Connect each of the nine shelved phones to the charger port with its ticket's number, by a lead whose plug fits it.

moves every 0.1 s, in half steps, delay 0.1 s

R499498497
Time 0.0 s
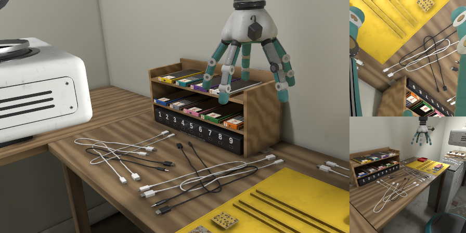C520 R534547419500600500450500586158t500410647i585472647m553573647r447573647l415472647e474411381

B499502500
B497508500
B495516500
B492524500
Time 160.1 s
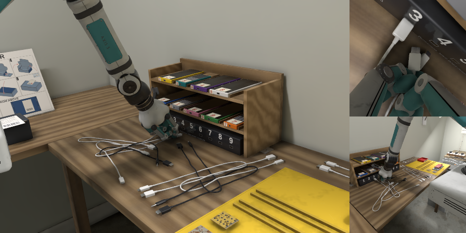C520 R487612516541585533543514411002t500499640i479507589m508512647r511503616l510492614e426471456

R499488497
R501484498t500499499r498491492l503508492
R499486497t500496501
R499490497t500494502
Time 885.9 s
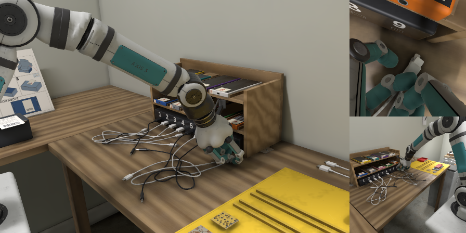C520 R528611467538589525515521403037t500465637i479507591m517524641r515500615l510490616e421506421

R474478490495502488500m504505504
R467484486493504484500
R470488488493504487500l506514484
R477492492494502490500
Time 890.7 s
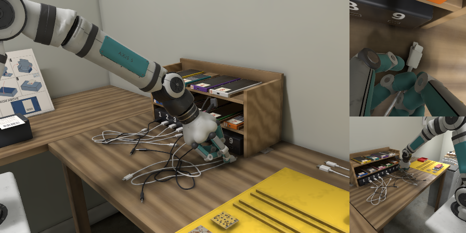C520 R524610466552585506494511401021t500479644i479507591m512517647r514500616l510490617e414503423

hold
Rt500501499
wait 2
Rt500502502m499498500
hold
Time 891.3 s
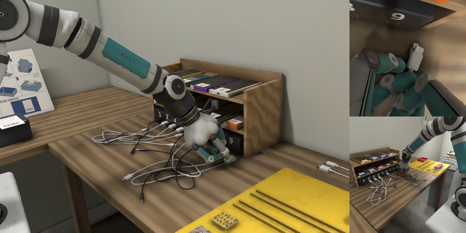C520 R525611466553585506493511401020t500481643i479507591m512517647r514500616l510490617e415503424

Rt500502502
Rt500502501m498498500
Rt500502501
Rt500502501m498498500
Rt500502501m499498500
Rt500503501m499498500
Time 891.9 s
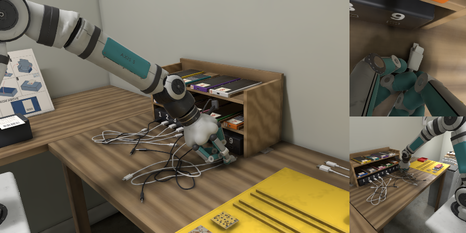C520 R525611466553585506493511401015t500485646i479507591m509513647r514500616l510490617e415503424

Rt500504500m499498500
Rt500505499m499498500
Rt500507497m499498500
Rt500508496m499498500
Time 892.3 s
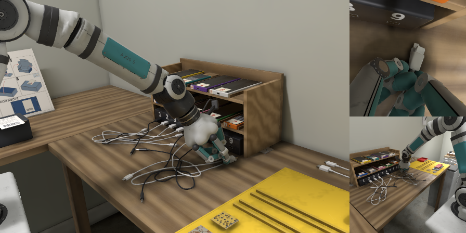C520 R525611466553585506493511401010t500490646i479507591m508511647r514500616l510490617e415503424

Rt500507497m498498500
hold
Rt500504498m498498499l502504496
Rt500506496m498497499
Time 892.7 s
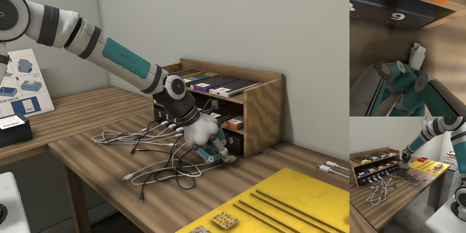C520 R525611466553585506493511401007t500493645i479507591m507510647r514501616l510491617e415503424

R498496499t500507496
R498494499t500508495
R499490497l502504496
R499486497
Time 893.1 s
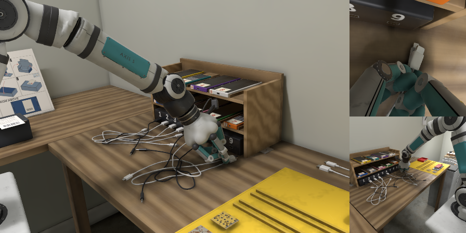C520 R525610466553585506493511401006t500494644i479507591m507510648r514501616l510491617e415503424

R499488497m499497499
hold
hold
hold
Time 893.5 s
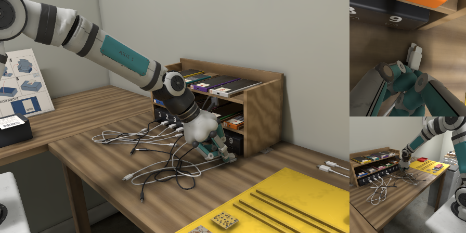C520 R525609466553585506493511401005t500496643i479507591m507511648r514501616l509491617e414503423

hold
R498496499e498506499
Re495512497
Re491518495
Re490524494
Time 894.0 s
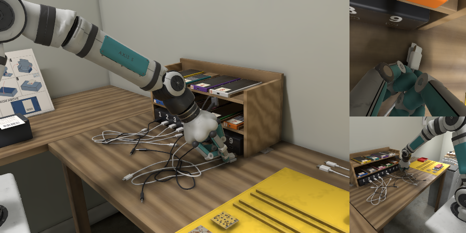C520 R525609466553585506493511401005t500496643i479507591m507511648r514501616l509491617e413505423

Re488530493
Re486532492
Re486532492
Re488532493
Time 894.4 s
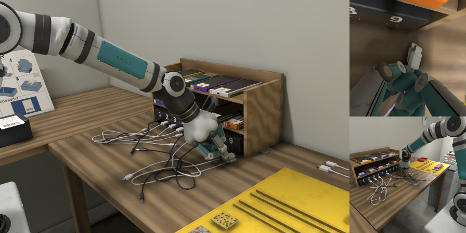C520 R525609466553585506493511401005t500496643i479507591m507511648r514501616l509491617e410510422

Re490532494
R501498498e491530495
Re493524496
Re495518497
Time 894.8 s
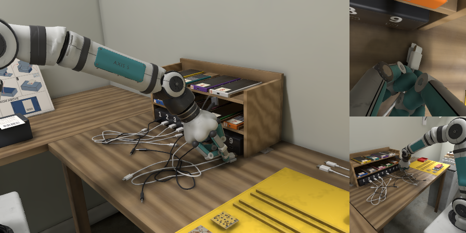C520 R525609466553585506493511401005t500496643i479507591m507511648r514501616l509491617e407518420

R499500497
hold
hold
hold
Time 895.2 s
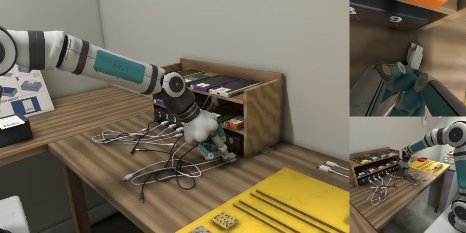C520 R525609466553585506493511401005t500495643i479507591m507511648r514501615l509491617e407519420

hold
R493498508497496496500
R488498518495492493500
R481498530491486488500
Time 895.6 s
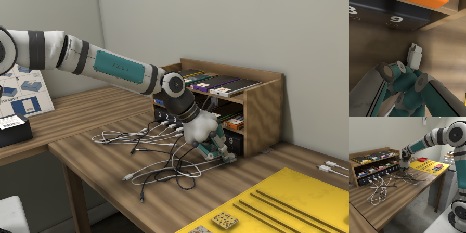C520 R524609467553584506495510401005t500496643i479507591m507511648r514501616l509491617e406519420

R477498537487482486500
R475498541486482483500
R476502539488482484500
R480502537490482485500
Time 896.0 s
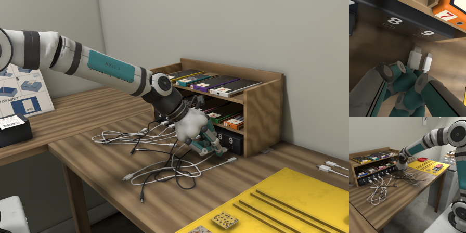C520 R520609475561579505507501400005t500496643i479507591m507511648r514501616l509491617e403518421

R482502531492484486500
R487502523494488490500
R491500516497492494500
R496500507
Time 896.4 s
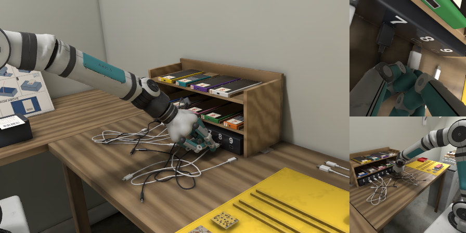C520 R516609482568573508519493402005t500496643i479507591m507511648r514502616l509491617e401518422

hold
R499498497500500500500
hold
hold
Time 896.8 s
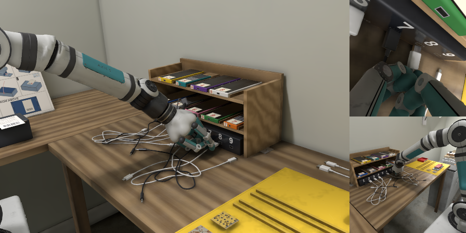C520 R516610483569572508520492402005t500496643i479507591m507511648r514502616l509491617e401518423

hold
R502498497
R502498497502500501500t500502498r499495496l502504496
R502498497503500504500
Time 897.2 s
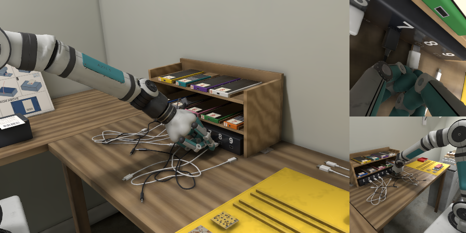C520 R516609483569572508520492402005t500496643i479507591m507511648r514502615l509491617e401518423

R503498495504500505500t500500499
R505498496505500503500t500499500
R505498496505500503500t500498500
R504498497503500504500
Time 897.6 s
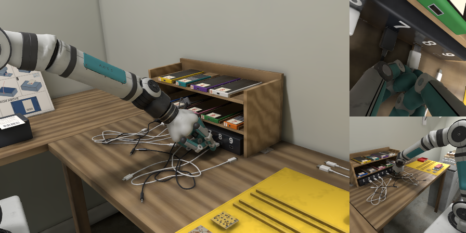C520 R517610483567574510520495402006t500494643i479507591m507510648r514501616l509491617e402518422

R502498497503500504500
R501498498
R502498501
R503498502
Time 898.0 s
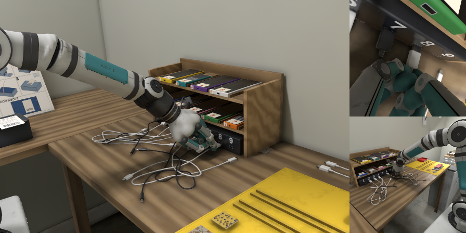C520 R518610483565575511520497402006t500493643i479507591m507509648r514501615l509491617e402518422

R503498502t500506497
R505500503t500508496
hold
R504500505499500497500t500507496
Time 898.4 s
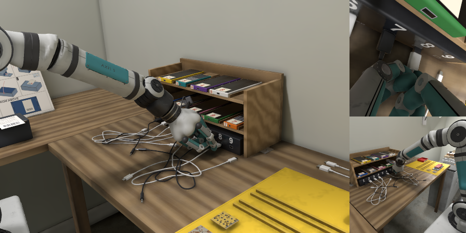C520 R518610483565575511520497402005t500496641i479507591m506511648r514502615l509491617e403518423

R503500506
R504500509499498497500t500505497
R505498507
R506494506499500497500
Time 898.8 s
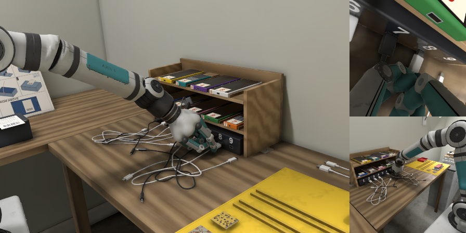C520 R518610484566574511520496402005t500498641i479507591m504514648r514502616l509492617e403519423

R510494503497500496500
hold
R510500503t500501499r499495496l502504496
hold
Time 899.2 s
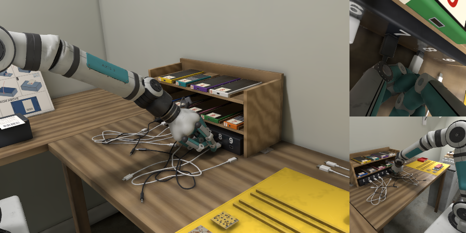C520 R518610485567574509520494402004t500498640i479507591m503514648r514502615l509492616e403519424

hold
Rt500503498
Rt500504497
hold
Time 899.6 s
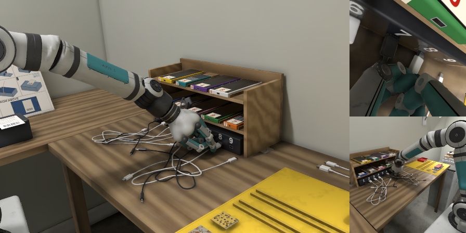C520 R518610485567574509520494402004t500498640i479507590m502514648r514502615l509492616e403519424

hold
R506496501
R503496499
R501496498
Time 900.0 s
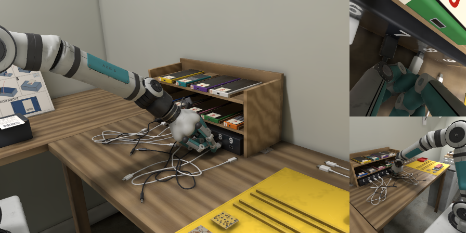C520 R518610485567574509520494402004t500499639i479507590m502514648r514502615l509492616e403519424

R499496497t500501499r499496496
R497498496
R496498495t500501499
R496498495t500502498
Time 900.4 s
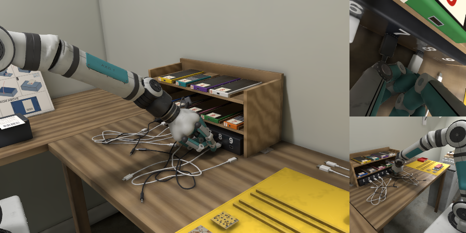C520 R518610484567573510520494402004t500497639i479507590m504512648r514502615l509492616e402518423

R494498494t500503498m502495499
R494498494t500505497m502495499
R494496494
Rt500502499i501499503
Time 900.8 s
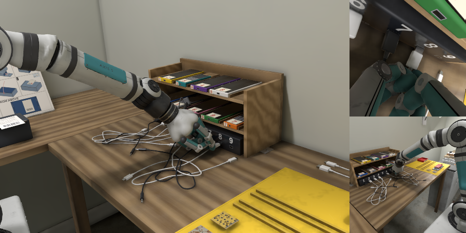C520 R517610484567573510521494402002t500498639i479507590m507509648r514503615l509492616e401518422

Rt500501499
Rt500501500
hold
Rt500498504r497485485l506513483
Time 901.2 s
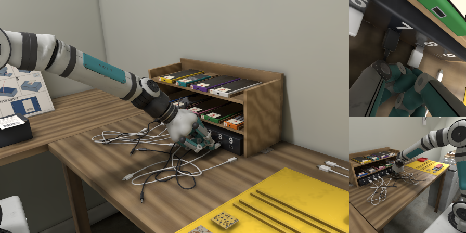C520 R516610483567573510521494402003t500497640i479507591m507508647r514503615l509492616e401518422

R499496497t500498504
R499494497
R499490497502500501500t500499502r497485485
R498488495503498504500
